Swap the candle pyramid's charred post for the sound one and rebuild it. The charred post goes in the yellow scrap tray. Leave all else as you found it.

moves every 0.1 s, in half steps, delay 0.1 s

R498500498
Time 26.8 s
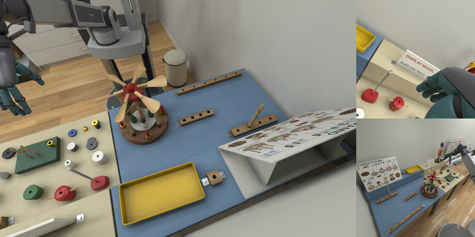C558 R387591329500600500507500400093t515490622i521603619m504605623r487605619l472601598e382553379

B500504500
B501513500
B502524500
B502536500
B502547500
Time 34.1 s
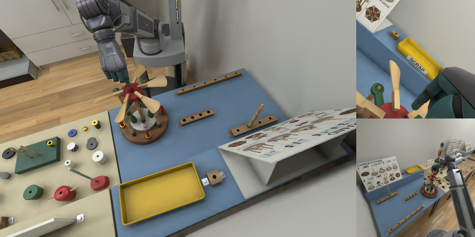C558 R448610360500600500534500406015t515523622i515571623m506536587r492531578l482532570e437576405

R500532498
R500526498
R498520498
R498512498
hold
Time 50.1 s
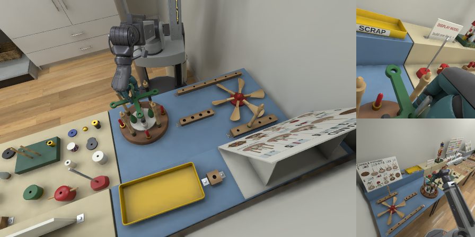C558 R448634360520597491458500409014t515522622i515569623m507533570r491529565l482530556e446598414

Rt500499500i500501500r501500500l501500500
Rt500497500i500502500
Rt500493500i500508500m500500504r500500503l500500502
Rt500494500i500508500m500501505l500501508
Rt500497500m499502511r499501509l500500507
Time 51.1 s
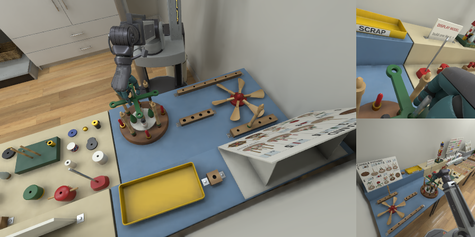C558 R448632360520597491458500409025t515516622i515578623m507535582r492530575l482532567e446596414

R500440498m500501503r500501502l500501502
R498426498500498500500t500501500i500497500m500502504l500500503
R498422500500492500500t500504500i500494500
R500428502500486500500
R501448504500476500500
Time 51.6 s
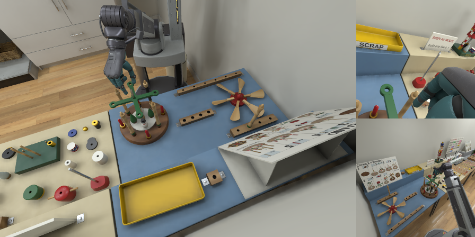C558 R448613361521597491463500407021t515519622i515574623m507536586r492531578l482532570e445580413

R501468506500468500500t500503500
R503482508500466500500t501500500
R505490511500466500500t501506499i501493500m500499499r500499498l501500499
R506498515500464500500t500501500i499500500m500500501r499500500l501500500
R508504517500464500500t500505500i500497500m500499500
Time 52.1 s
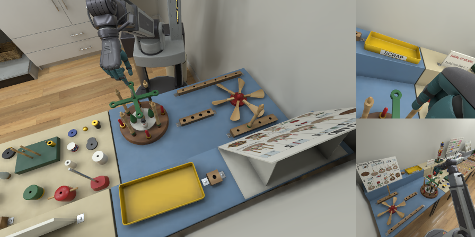C558 R449608364521598498494499400014t516523621i516569623m507536586r492531577l482532570e438575413

R512512520502466500500t499499501i499503500m500500501
R513516522502466500500i500502500l500501501
R515520526500466498500
R515524526500466498500t500499500
R514526528502466500500
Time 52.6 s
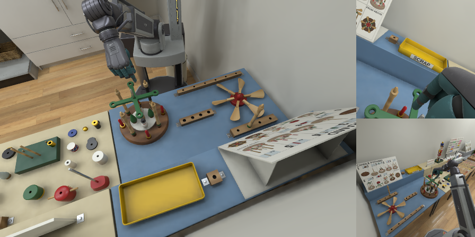C558 R453612371521598504523499403016t515523622i515572623m507536587r491531578l481532570e435578414

R514528528502464500500
R512530528500466500500
R511530526500470500500
R510524519502478500500
R506516513502484500500
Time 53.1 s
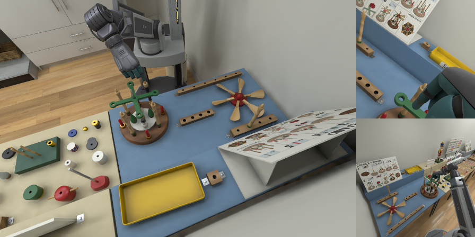C558 R457620379518598511553500415016t515522622i515572623m507536587r491532578l481532571e433586416

R503508506
hold
hold
hold
R499522496
R499542496
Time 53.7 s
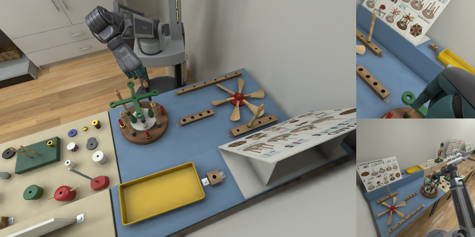C558 R457623380517598512556500417016t515522622i515572623m507536587r491532578l481532571e433588416

R500552498
R500548498
R498540498
R498528498
R498514498
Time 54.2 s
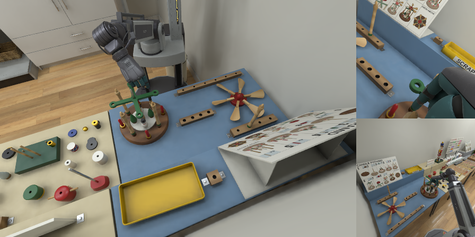C558 R457634380517598512556500417016t515522622i515572623m507536587r491532578l481532571e434597417

hold
hold
Rt500505500i500495500
Rt500506500i500493500
Rt500506500
Rt500505500i501494500
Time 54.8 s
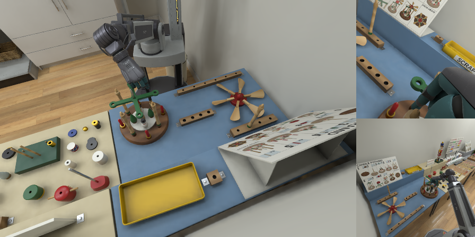C558 R457635380517598512556500417008t515528622i515566623m507536587r491532578l481532571e434598417

Rt500505500i501495500
Rt500505499i501495499
Rt500502500i500499500
Rt500504498i500496499m500500499l501500500
Rt501509497i501491498m500499496r501499496l502499497
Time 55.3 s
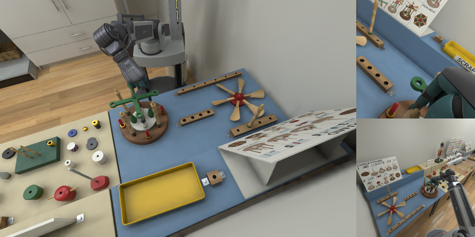C558 R457635380517598512556500417004t515531622i516563622m507536587r491532578l481532571e434598417

Rt501512496i502487497m500498496l502499496
Rm500498496r500499496
Rm500498496r500499496l502499496
Rm500498496r500499496l502500496
Rm500499496r500499496l501500496
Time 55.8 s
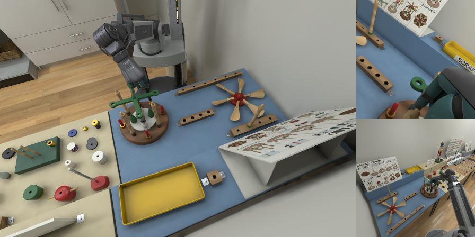C558 R457635380517598512556500417001t515532622i516561622m507533580r492530573l483531564e434598417

Rm500499496r500499496l501499496
R500496498t502512496m500499496r500499496l501499496
R500488498m500499496r500499496l501500496
R500480498m500499496r500499496
R498478498m500499496r500500496
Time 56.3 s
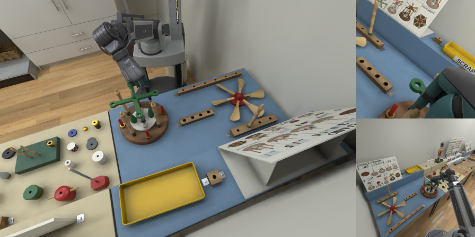C558 R457633380517598512556500417000t515532622i516562622m507532575r492529568l484530558e434596417

R500470498
R504458499m500500497r500500497l500500499
R516448502
R532444504498500500500
R550440504498502502500m500501499r500500497
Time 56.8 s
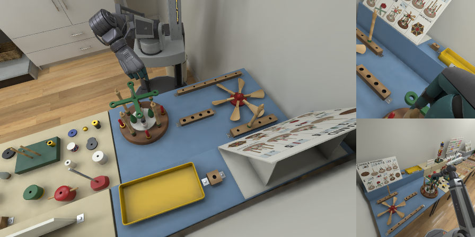C558 R460622380517598511556500417000t515532622i516562622m507532571r492528565l483531557e435589416

R570438507498502502500
R582440507496504501500
R587442501496506503500
R579448482491508507500
R570450457487512510500
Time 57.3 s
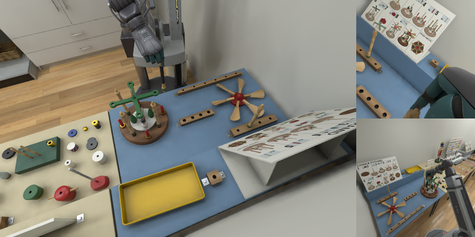C558 R482604380512599505551498414000t515532622i516562622m507533570r492528564l483531556e456572418

R555456433482514514500
R535464414480516516500
R519472404478518517500
R507478398477520519500
R499484397477520519500
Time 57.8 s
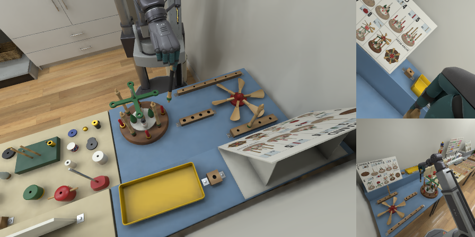C558 R491595360498599489540491409000t515532622i516562622m507533570r492528564l483531556e471564410

R493488396476518517500
R489492396476518517500
R489496396478518517500
R487500395480516517500
R488504394480516517500
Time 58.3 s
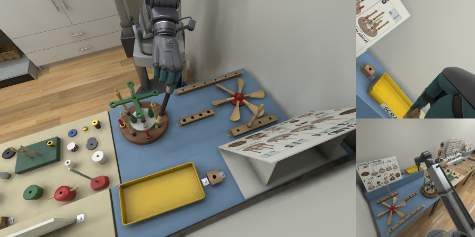C558 R490592331478594472527478406000t515532622i516562622m507533570r492528564l483531556e482564393

R486510393480516516500
R485516395482514514500
R485522395484512514500
R487530397486512512500
R485540401489510509500
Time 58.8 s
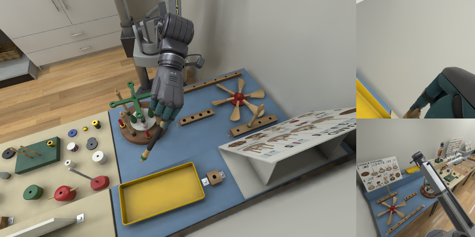C558 R486596300460584462517466407000t515532622i516562622m507533570r492528564l483531556e491572366

R486546409491506507500
R485544427493502505500
R486538450
R490526470
hold
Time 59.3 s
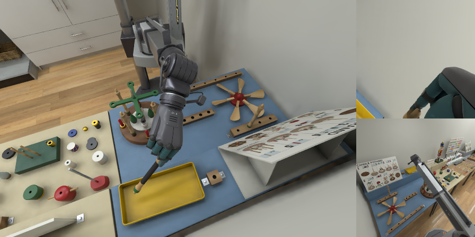C558 R484605284456581460516463408000t515532622i516562622m507533570r492528564l483531556e492581353

hold
hold
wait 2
R496500499
R496500499500502500500
hold
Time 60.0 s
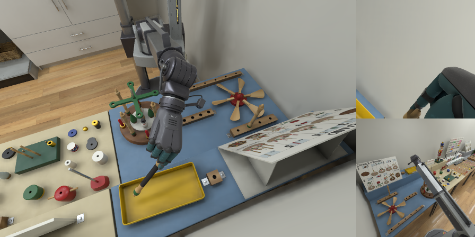C558 R484606283456580460516463409000t515532622i516562622m507533570r492528564l483531556e491583352

hold
R498520500
R500540500
R504556499
R511562495
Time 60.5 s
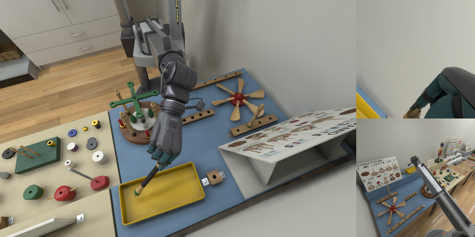C558 R484612283456580460515463408000t515532622i516562622m507533570r492528564l483531556e492590352

R519558492
R526552489
R528548488
R528546486
R524540485
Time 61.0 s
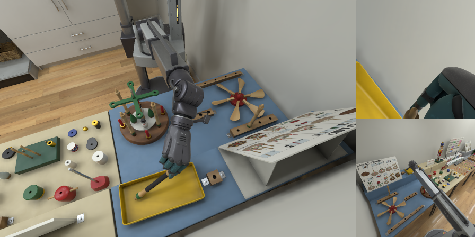C558 R490626281456580460515463408000t515532622i516562622m507533570r492528564l483531556e497600350

R518538484
R512536485
R510536485
R508536485
R506536485t502511496
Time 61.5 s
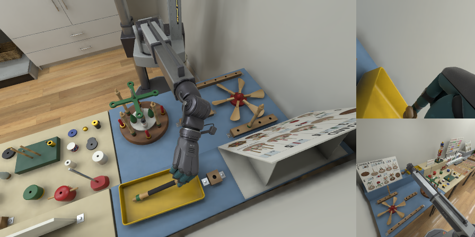C558 R496638277456580460516463408000t515532622i516562622m507533570r492528564l483531556e502611345

R506534487
R506528489
R503516492
hold
hold
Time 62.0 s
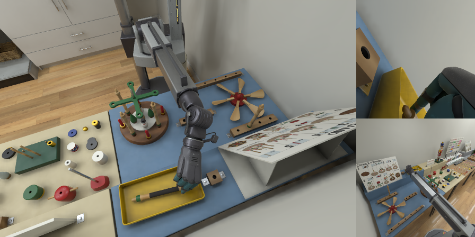C558 R497645274456580460516463408000t516532622i516562622m507533570r492528564l483531556e504617343

hold
Rt501505499i501494499r500500499
Rt501500500i500501500r500500501
Rt500499500r499500500
Rr500500499
Rt500499499i500501500r500500499
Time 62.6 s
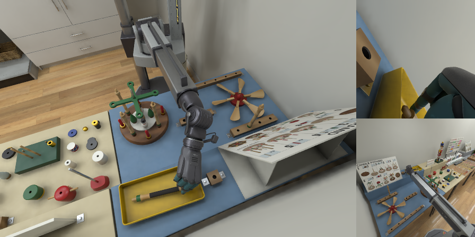C558 R497645274456580460516463409002t516530622i516563622m507533570r492528565l483531556e503617343

hold
Rt500495500i499506501m500500501r500500501l500500501
Rt500495500i499507500m500502505r499501506l500500506
Rm500501510l500499507
Rt499499500m500500510r499502510l500501509
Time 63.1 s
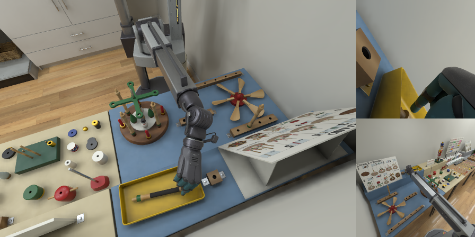C558 R497645274456580460516463408010t516526621i515569623m507534573r492529568l483530559e503616343

Rm500502509l500501505
Rr500502505l500501504
R498488500m499503505l500501502
R498468500m499501504r500501502l499501505
R501446506500498498500t500497501i500502500
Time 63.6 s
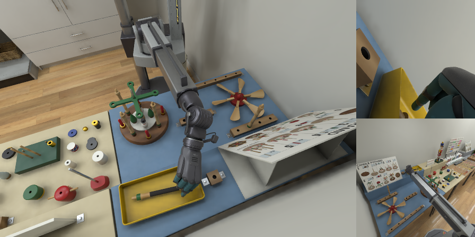C558 R497643274456580460515463408013t515525621i515570623m506536585r492531577l483531567e503614343

R506428515502496498500
R518430535507494495500
R535444559511492491500t500499500
R546462577514488488500
R552476583516486486500
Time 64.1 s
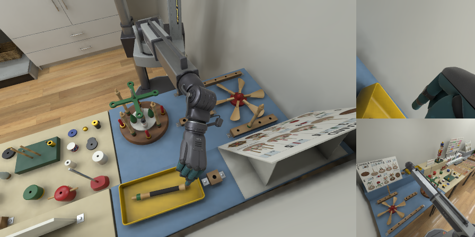C558 R504627284462585462519467407016t515523622i515572623m506536587r491531578l482532570e505597353

R555486586516488486500
R560490582516488486500
R564494579518486486500
R569496576518486486500
R572498570516486486500
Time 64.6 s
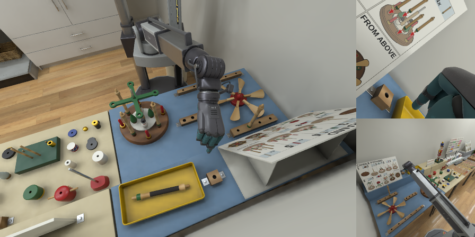C558 R519624305476593470526477406016t515523622i515572623m506536587r491531578l482532570e510591367

R576500566516486486500
R579502563518486486500
R581502561518486484500
R581504559518486484500
R583506559518486484500
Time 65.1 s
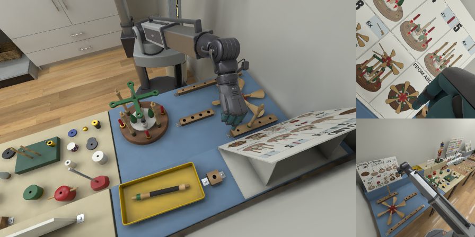C558 R541624324492598482536486408016t515523622i515572623m506536587r491531578l482532570e520587377

R584506555518484482500
R584506553520482483500
R582508551522482483500
R578508549523482481500
R569508541518484482500
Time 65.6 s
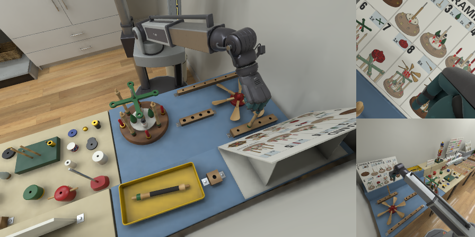C558 R565626340508600500548496413016t515523622i515572623m506536587r491531578l482532570e531586382

R549506529514490488500
R528504516509494491500
hold
R500500500502498498500
hold
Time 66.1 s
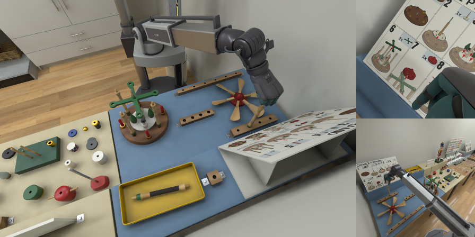C558 R577627347517598511556500417016t515523622i515572623m506536587r491531578l482532570e536587382

hold
R498500498
hold
R501500496
hold
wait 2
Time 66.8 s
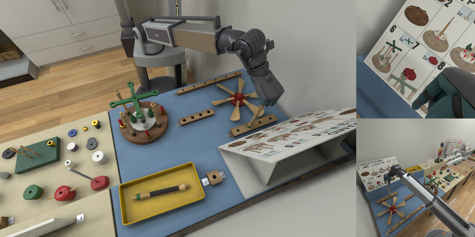C558 R577627347517598512556500417016t515523622i515572623m506536587r491531578l482532570e536587381

R498518502
R499540504
R500550502
R500548500
R498538500
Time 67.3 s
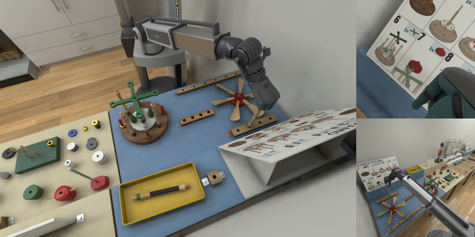C558 R578637348517598512556500417016t515523622i515572623m506536587r491531578l482532570e536596382

R498526500
R498514500
R498504498
hold
Rt500503500i500494500
Rt500506500i500491499
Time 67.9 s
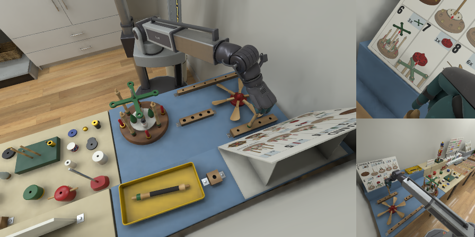C558 R578641348517598512556500417016t515523622i515572623m506536587r491531578l482532570e536599382

hold
Rt500505500i500495500
Rt500505500
Rt500505500i500499500
Rt500505500i500496500
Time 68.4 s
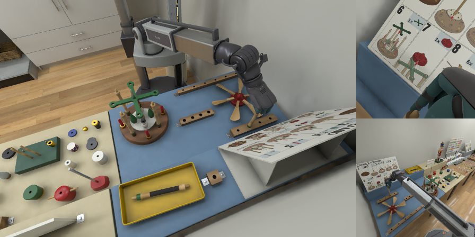C558 R578641348517598512556500417005t515530622i516563622m506536587r491531578l482532570e536599382

Rt500502499i500497500
Rt501506497i501492498m500499498r500499497l501500498
Rt501511496i501489498m501498496r500499496l502499496
Rm501498496r500499496
Rm501498496r500499496l502500496
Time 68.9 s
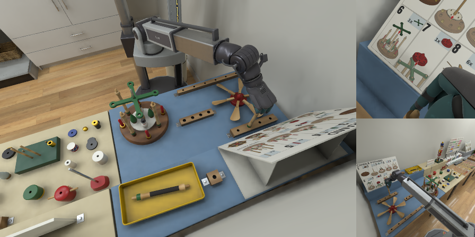C558 R578641348517598512556500417002t515531622i516562622m506535584r492531576l482531568e536599382

Rm500498496r500499496l502500496
Rm500498496r500499496
Rm500499496r500499496l501499496
R498498500m500499496r500499496l500499496
R498490500m500499496r500499496
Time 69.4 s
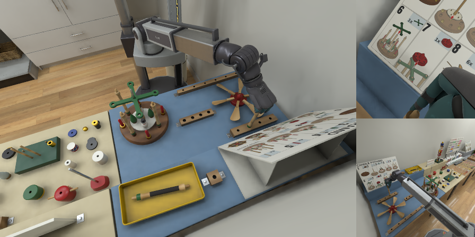C558 R578641348517598512556500417000t515531622i516561622m507532579r492529572l484531562e536599382

R498480500m500499496r500499496l500500498
R498474498t502511496m500500496r500499496l500501498
R496472499
R492464501i501492498m500500497r500500497l500501499
R481452506
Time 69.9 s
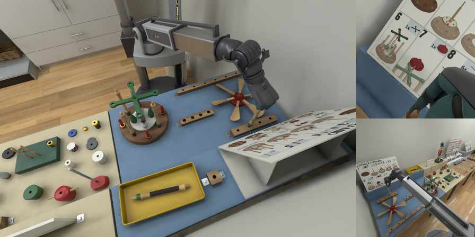C558 R578636348517598512556500417000t515531622i516561622m507532573r492528567l483531558e536595382

R456452516m500501498r500501497
R430458527
R411468535
R402478538
R398486539
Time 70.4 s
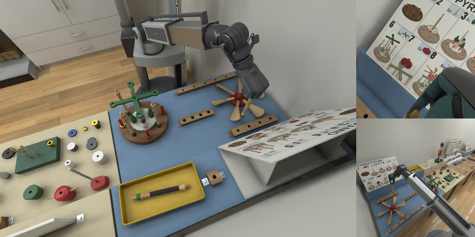C558 R564624354518598511556500417001t515531622i516561622m507533571r492529564l483531557e523586388

R396490541
R396490541
R398492539
R396490539
R398492541
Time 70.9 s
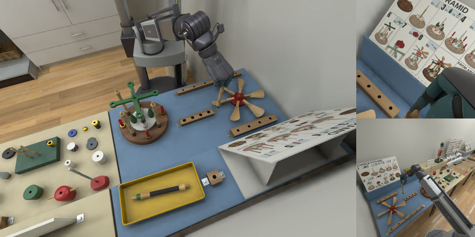C558 R533621367518598511556499417001t515531622i516561622m507533571r492529564l483531557e493584403

R398492541
R396492541
R396492537
R395492531
R392494524
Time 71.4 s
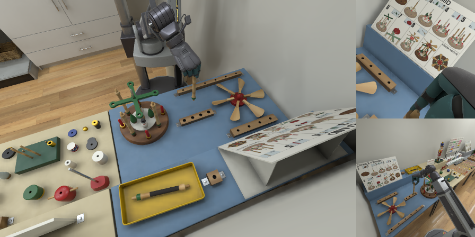C558 R509619377518598511556499417001t515531622i516561622m507533571r492529564l483531557e475584413

R389496518
R390498508
R389500500
R388504493
R390510490
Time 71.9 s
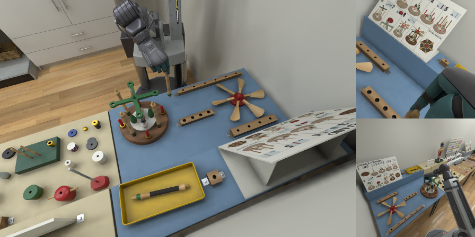C558 R476618382518598511556499417001t515531622i516561622m507533571r492529564l483531557e446584417

R407524490
R426536492
R456542494
R482540496
R496526497
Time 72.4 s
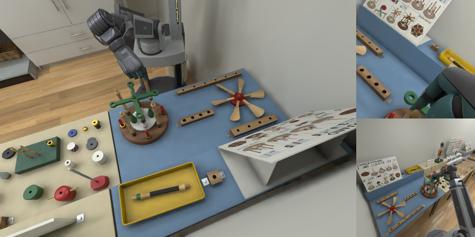C558 R457625380518598512556500417001t515531622i516561622m507533571r492529564l483531557e433590416

hold
hold
hold
R498502498
R499508496
